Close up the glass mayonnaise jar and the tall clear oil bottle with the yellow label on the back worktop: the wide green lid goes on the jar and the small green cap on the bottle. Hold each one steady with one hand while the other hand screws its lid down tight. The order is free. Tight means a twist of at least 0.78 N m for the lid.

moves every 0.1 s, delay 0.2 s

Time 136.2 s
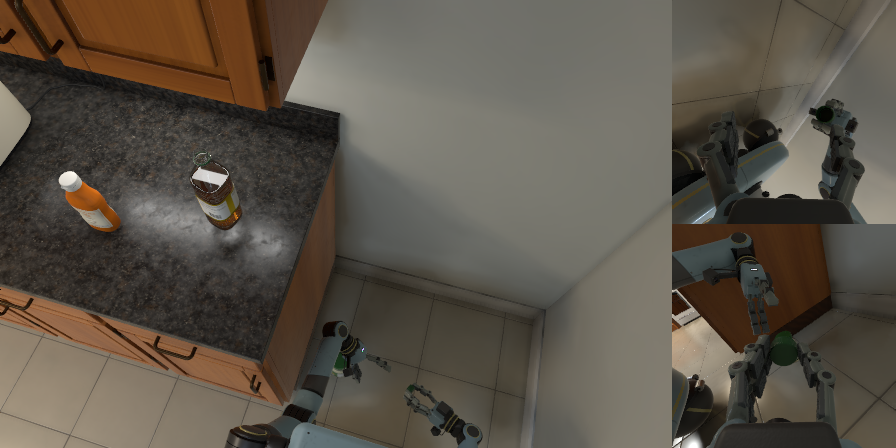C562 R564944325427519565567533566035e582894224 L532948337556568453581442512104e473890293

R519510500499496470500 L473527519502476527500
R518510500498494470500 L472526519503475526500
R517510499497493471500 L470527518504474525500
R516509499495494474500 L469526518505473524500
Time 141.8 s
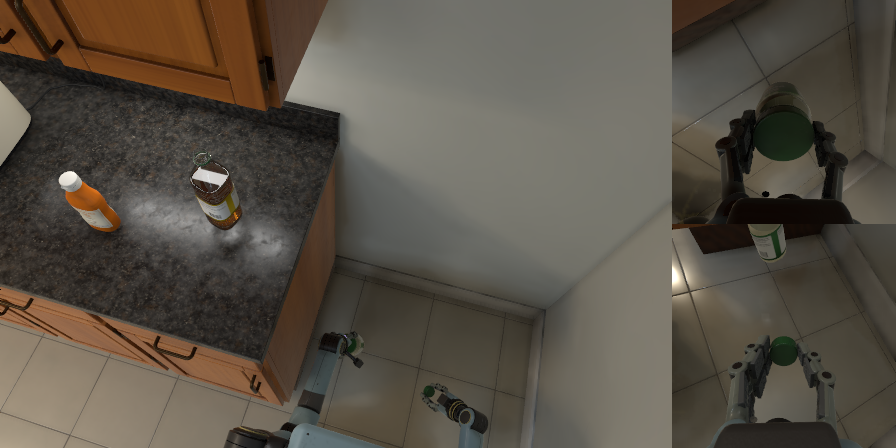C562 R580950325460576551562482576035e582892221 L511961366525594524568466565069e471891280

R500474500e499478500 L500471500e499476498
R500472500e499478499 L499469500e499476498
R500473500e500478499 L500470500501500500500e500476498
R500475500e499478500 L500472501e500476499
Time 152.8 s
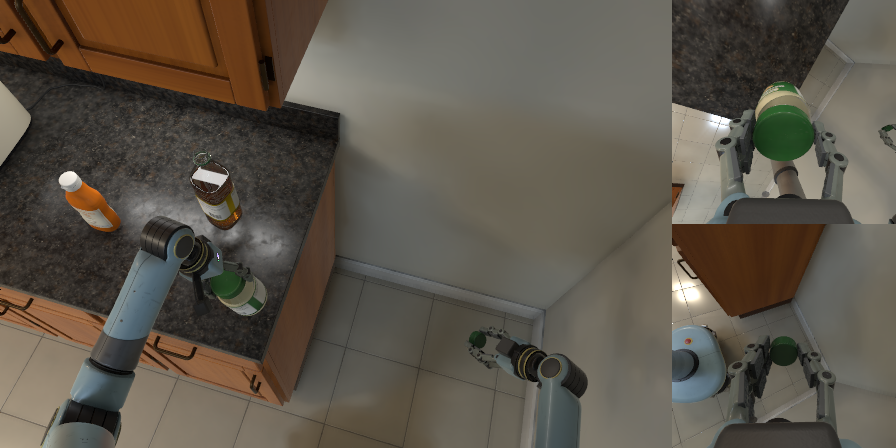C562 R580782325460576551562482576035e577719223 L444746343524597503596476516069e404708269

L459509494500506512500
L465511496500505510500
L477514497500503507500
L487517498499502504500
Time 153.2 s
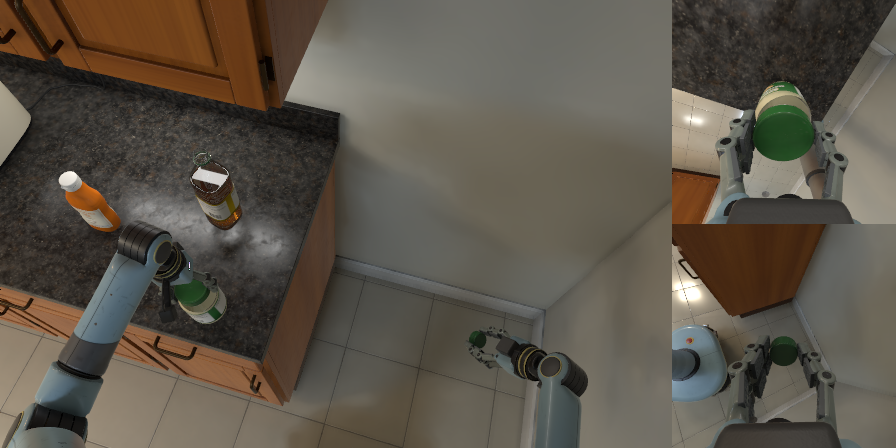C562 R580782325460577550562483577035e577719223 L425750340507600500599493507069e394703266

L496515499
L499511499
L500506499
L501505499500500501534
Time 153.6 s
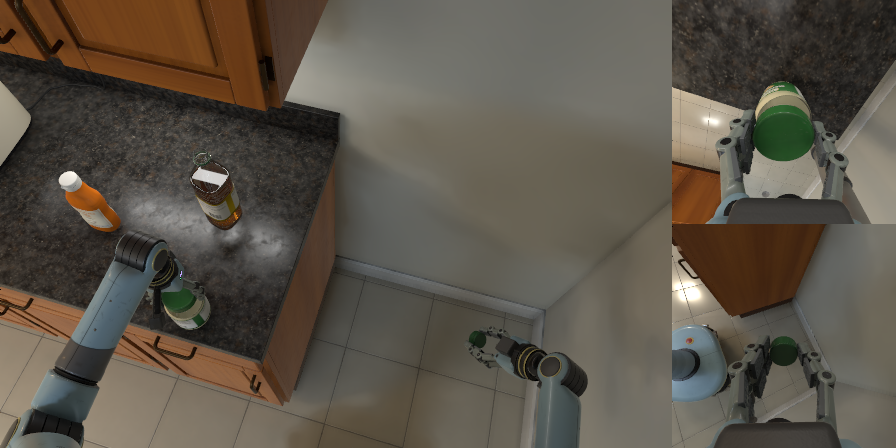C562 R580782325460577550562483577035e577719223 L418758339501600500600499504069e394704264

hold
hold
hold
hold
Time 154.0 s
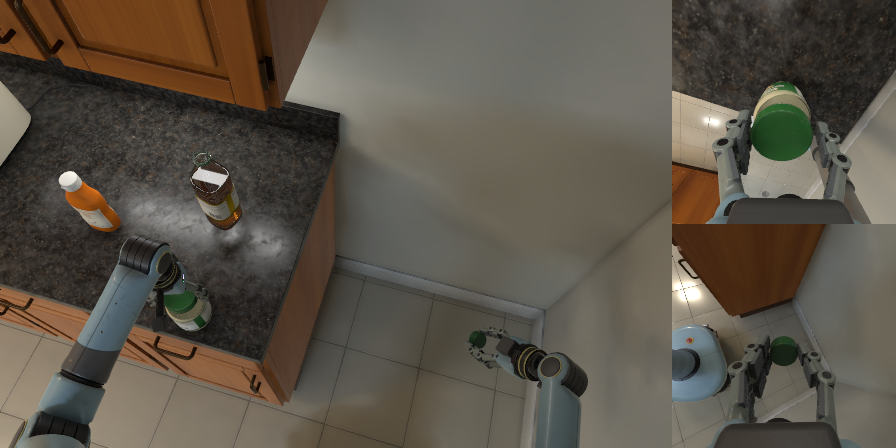C562 R580782325460577550562483577035e577719223 L419761339500600500600500503083e396705264

hold
hold
hold
R500493503500498499500 L500494500
R499484508498496498500 L500486501501500500500
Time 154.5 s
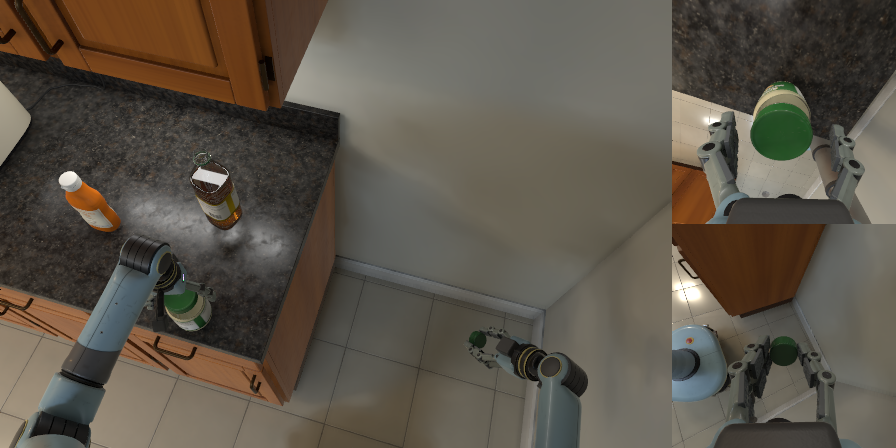C562 R580782325460577550562483577035e577719223 L419760339500600500600500503104e396705264

R498470516496494497500 L499475506503504499500
R498460522495492496500 L499469513506509497500
R498453526496491495500 L498469527511517495500
R497451528496491494500 L499474537516523494500
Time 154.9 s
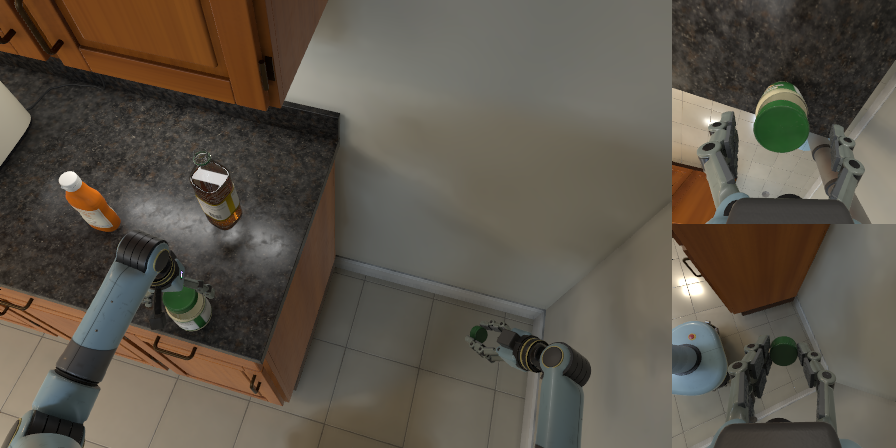C562 R580776328459579546558483580035e578719227 L419755340500600501600500502104e393703265

R497449529496492494500 L501480543520525492500
R497449529496493494500 L502486543522524491500
R497449529496494494500 L503491542523522491500
R497450528495495494500 L503494540524519492500
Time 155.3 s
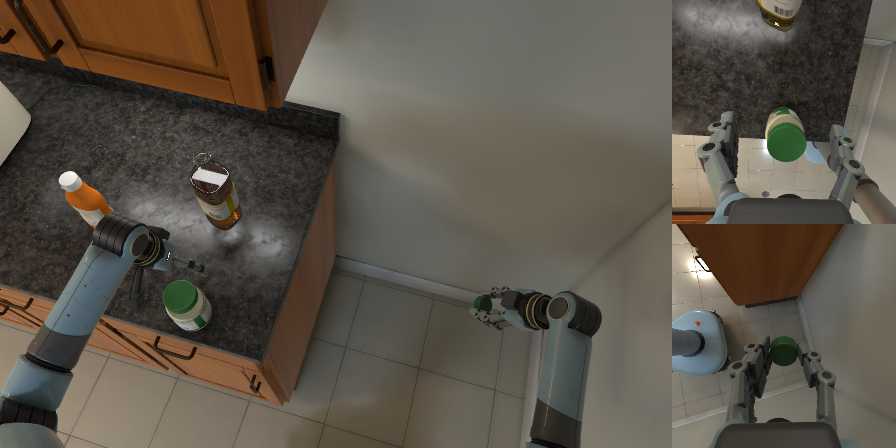C562 R579756339461585536546484587035e577713242 L418745354512597520596494472104e386695268

R497449528495496494500 L503495539525516493500
R497449528494497494500 L501495538525513493500
R497449528494498493500 L500494536525509493500
R497449527494498493500 L499495533523504491500
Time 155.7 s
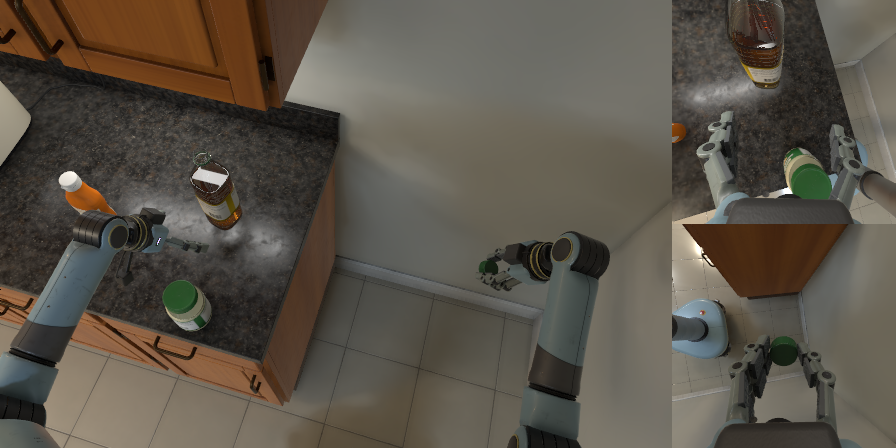C562 R578736351466590528538486591035e576702260 L420742371532584543583496445104e384693269

R497451526495498492500 L498496529520499488500
R498454524496497492500 L498498526517496486500
R498465518497498493500 L498499519512494487500
R499476512499499495500 L498501512507494490500
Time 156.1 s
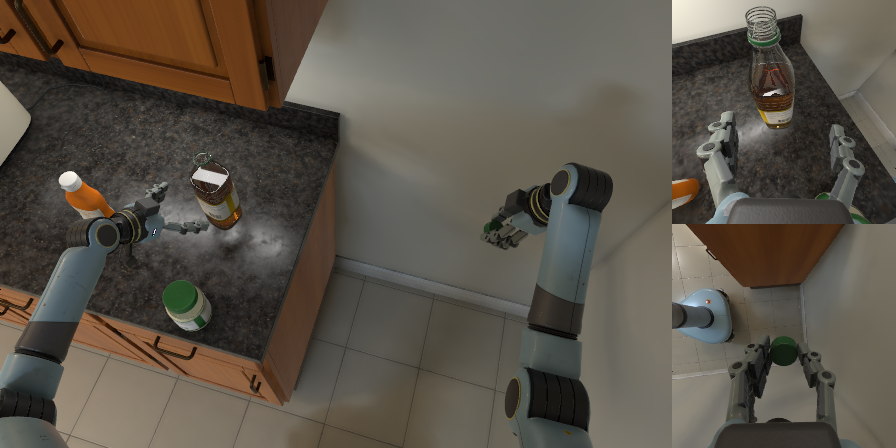C562 R576715362475595519534491594035e573684277 L420740385546562563578504438104e387695270

R499489505 L499501505
hold
hold
R501500500
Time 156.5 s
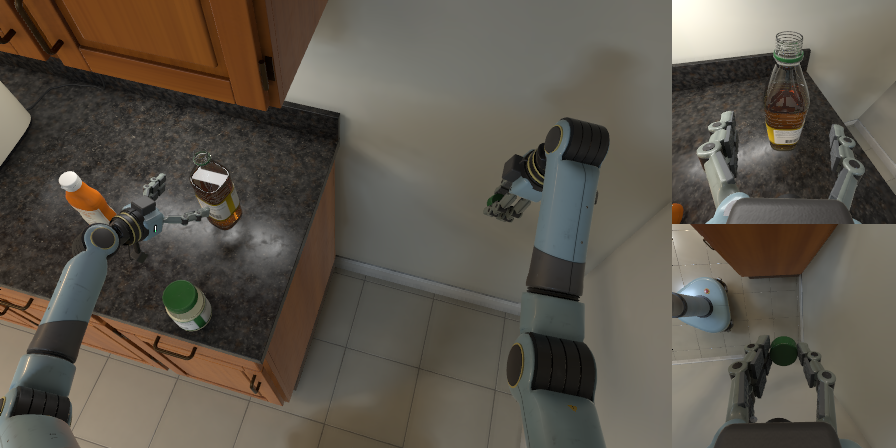C562 R576704368482597516531491595035e572673284 L419740391550547573582500443104e391698271

hold
hold
R500499499 L503503503500498499500
L507506508500496499500
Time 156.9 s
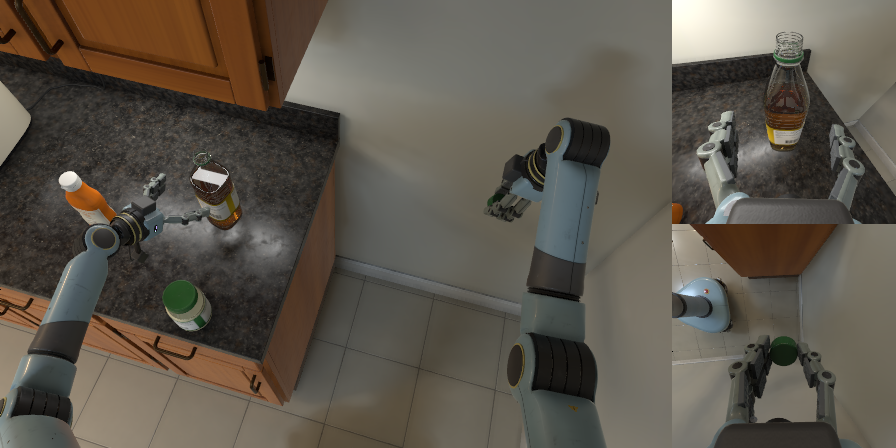C562 R576704368481597516531491595035e572673284 L419740391550547573583500444104e391698271

L512512515500494500500
L516516521500493500500
L518519527500494500500
L518519529
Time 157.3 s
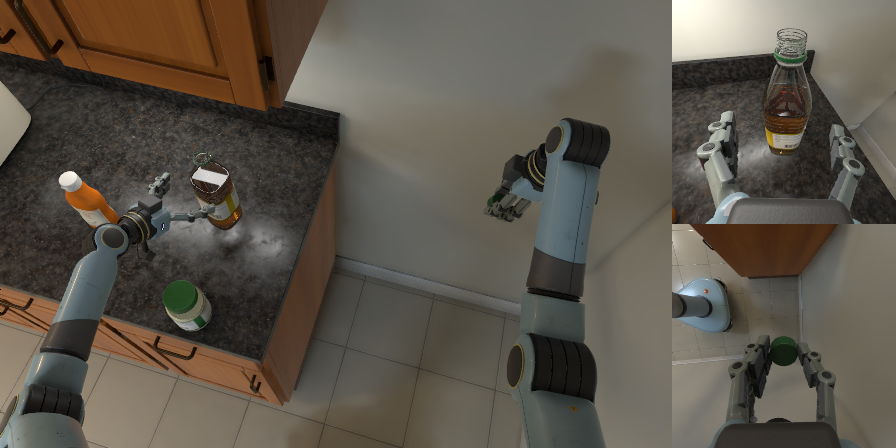C562 R576704368482597516531490595035e572673284 L422743394546547575585500448104e395701273

L515517526500498501500
L512513521
L507508514
L504504508
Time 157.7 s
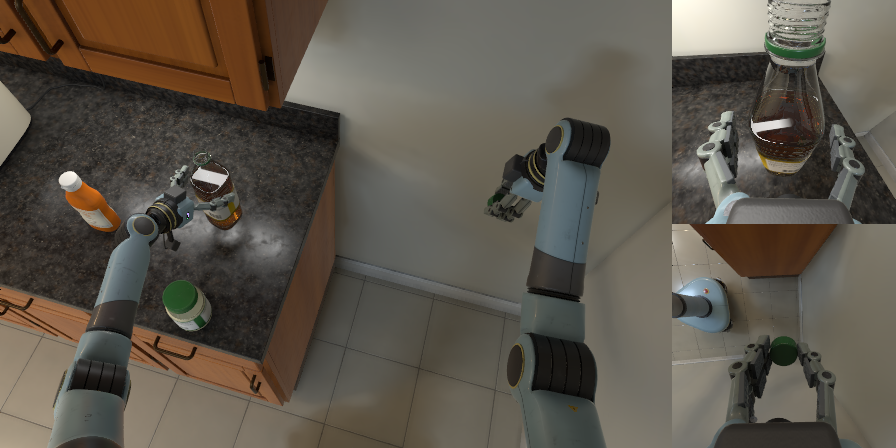C562 R576704368482597516531490595035e572673284 L429751405543547577588499452104e410703284

hold
hold
hold
L500500500500500500465
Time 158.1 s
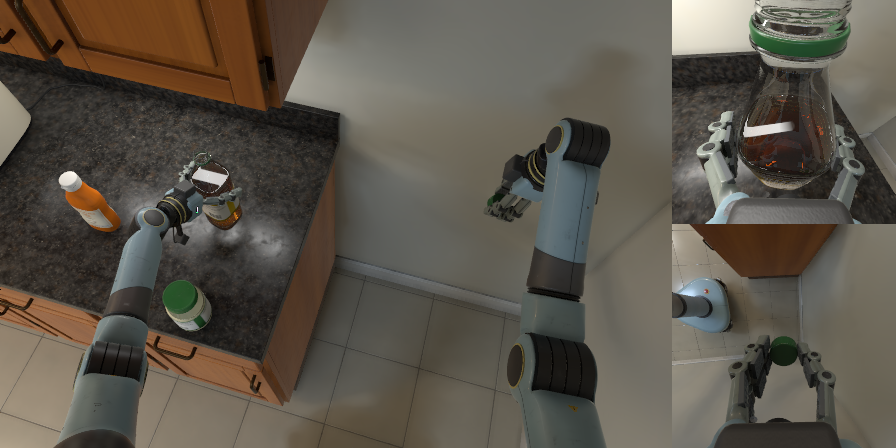C562 R576704368481597516531490595035e572673284 L432753409542547578588500453104e415702290

L500500500
hold
hold
hold
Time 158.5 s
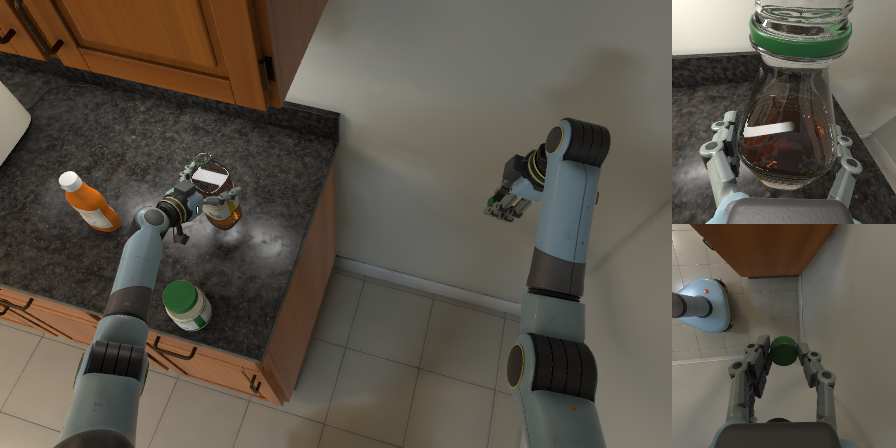C562 R576704368481597516531490595035e572673284 L432753409542547578588500453094e415702290

hold
hold
hold
L499499499500500501494
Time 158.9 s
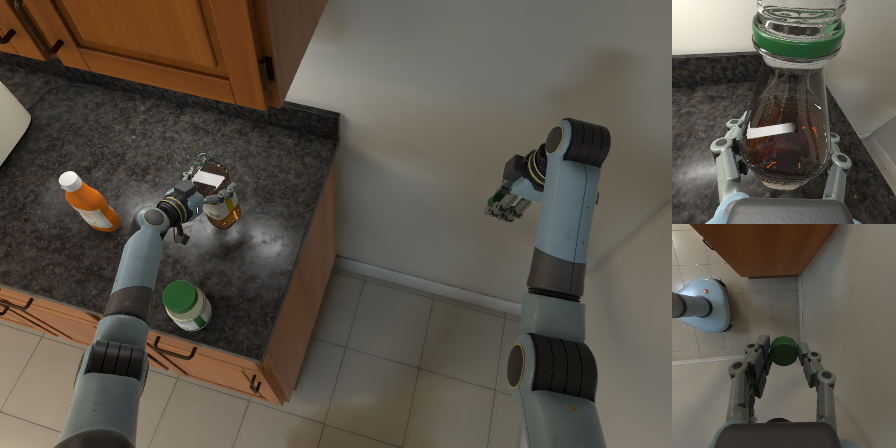C562 R576704368481597516531490595035e572673284 L432753409542547578588499453073e415702290

hold
hold
hold
hold
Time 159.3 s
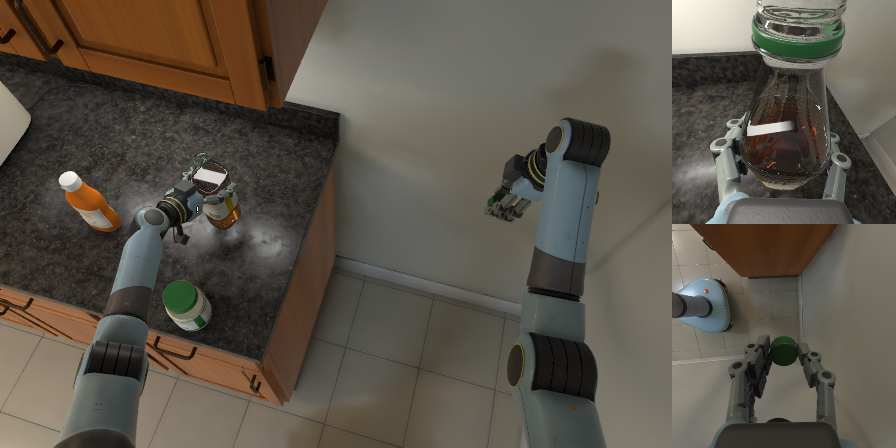C562 R576704368481597516531490595035e572673284 L432753409542547577588499453073e415702290

hold
L499496500
L499492500
L500485500
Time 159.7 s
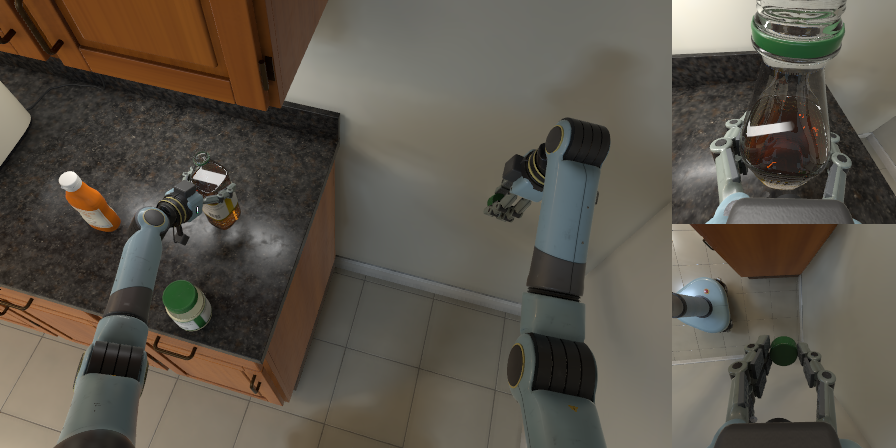C562 R576704368481597516531490595035e572673284 L432753409542547577588499453073e415702290

L501478500501500500500
L501480499
L500484498
L500490498
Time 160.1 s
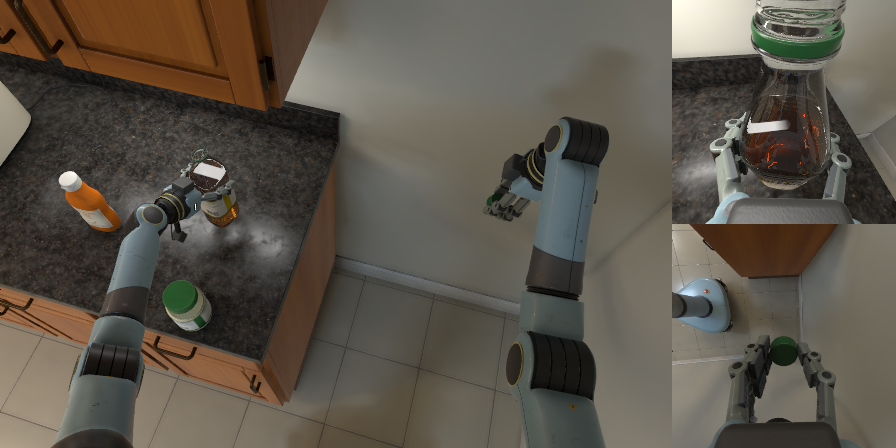C562 R576704368481597516531491595035e572673284 L431750409542548577588500453073e413702288

hold
hold
hold
hold
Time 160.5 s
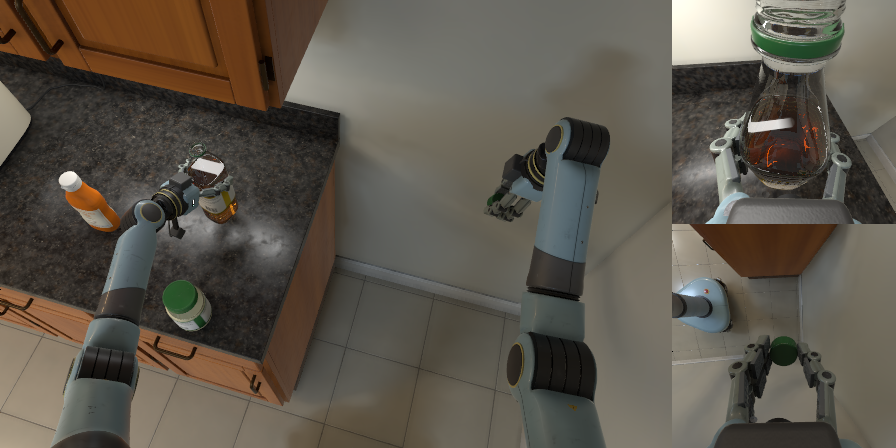C562 R576704368481597516531491595035e572673284 L431746409542547578588500453073e412702287

hold
L500496498
hold
hold
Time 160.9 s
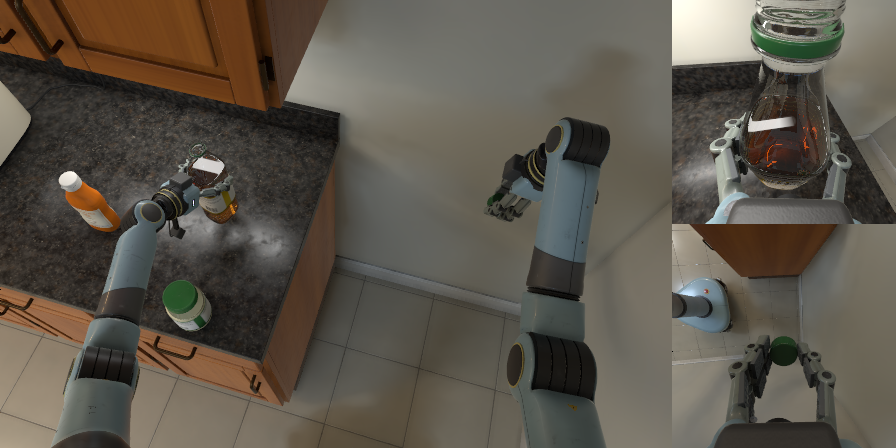C562 R576704368481597516531491595035e572673284 L432746409542547578588500453073e412702287

hold
R500494498500499499500 L507497497500501500500
R499488498 L516496495501503500500
R492480499499498498500 L529494491501506501500
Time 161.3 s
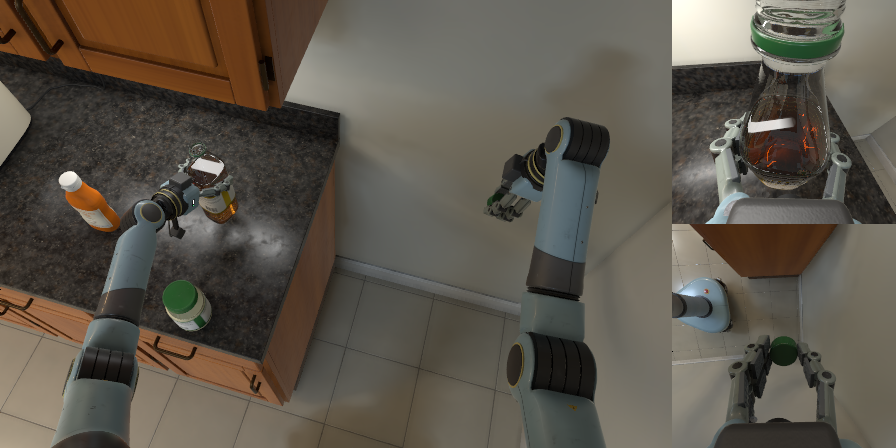C562 R576704368481597516531491595035e572673284 L432746409542547578588500453073e411702287

R485477500498497498500 L539492488501508502500
R476478502498497498500 L546492486501510501500
R471482503498497498500 L549492486501510501500
R475488502498498499500 L550492486501511502500
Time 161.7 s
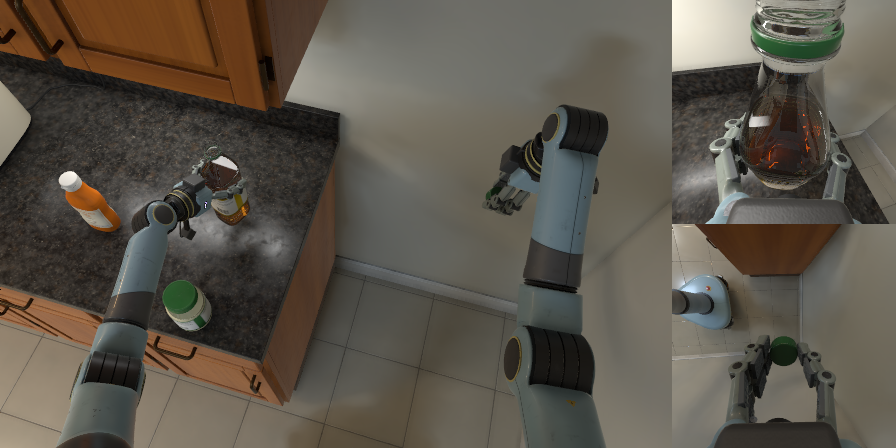C562 R573698368483598514528491596035e569669286 L442745407546547575585502447073e414705285

R483492501498499499500 L551492486501511502500
R493496500 L551493485501511502500
L551493485501511502500
L550493485501511502500
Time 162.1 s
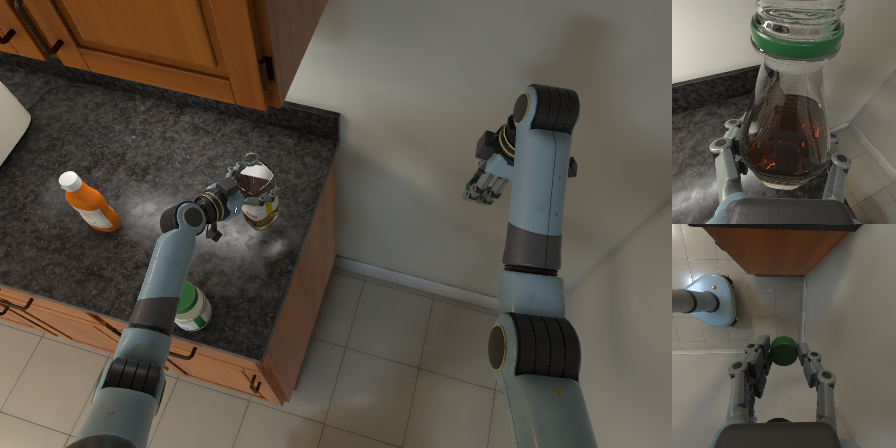C562 R563693370485598510525494597035e564663289 L462743401556548568576504435073e422708284

L550493486501512501500
L549494485501512502500
L549495485501512502500
L549494485500512502500
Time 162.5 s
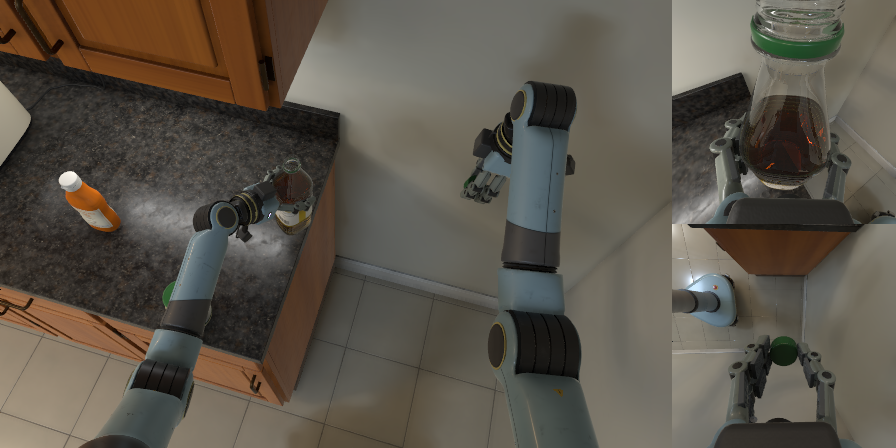C562 R562692370485598510525494597035e563662289 L483741396565549559564507424073e433710284

R500499498 L550495485500513502500
L549494485500513503500
L549494485500513503500
L549494485500513503500
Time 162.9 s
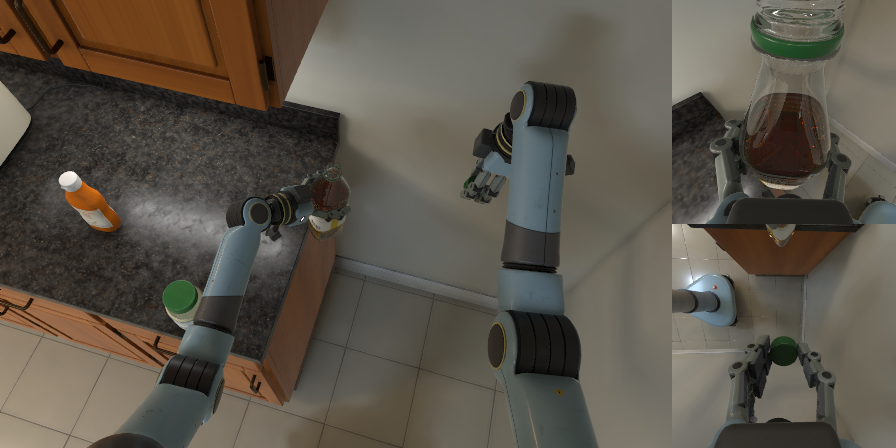C562 R562692370485598510525494597035e563662289 L504740390573550547549509413073e445710286

L549495485500513503500
L549494485500513503500
L548494485500513503500
L548494485500513503500
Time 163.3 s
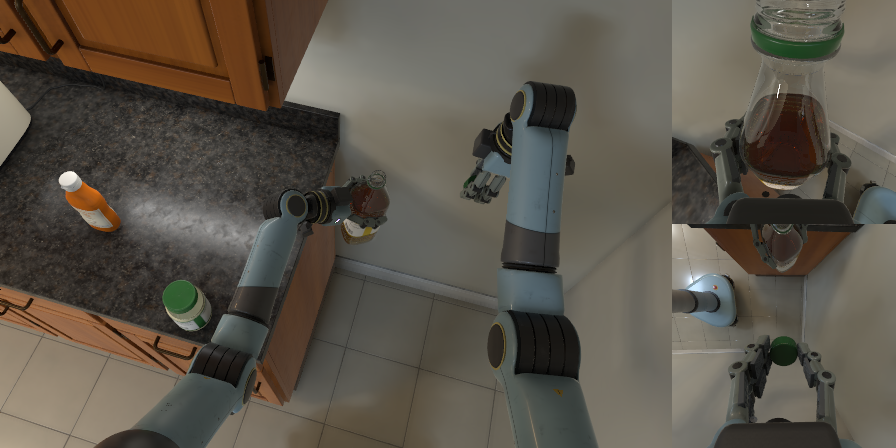C562 R562692370485598510525494597035e563663289 L525739384578553532532510406073e458706290

L548494484500513503500
L546494485500512503500
L542495487500510503500
L531495490500507503500
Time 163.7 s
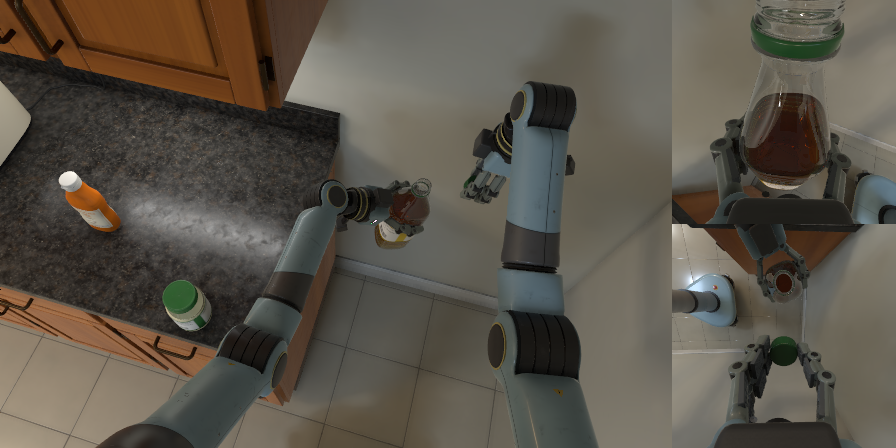C562 R562692370485598510525494597035e563663289 L545738378581556517513511401073e470698295

L520495493500505502500
L508497496
hold
hold
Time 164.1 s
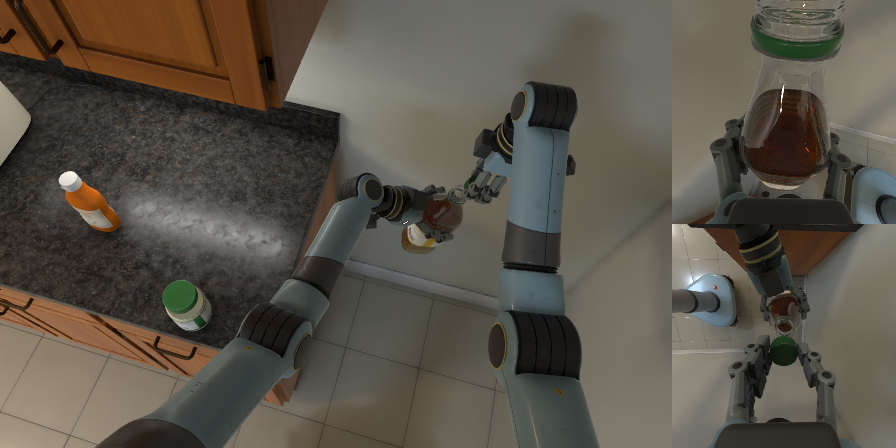C562 R563692370485598510525494597035e563663289 L559737374581559507501510401073e479688300

hold
L500497499500500501500
hold
hold
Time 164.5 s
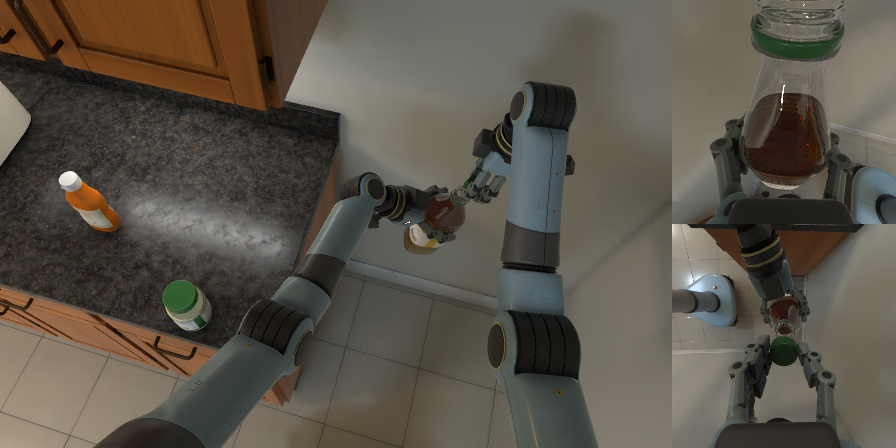C562 R562692370485598510525494597035e563663289 L560737374581559507501510401073e479688300

R499499498
hold
hold
hold
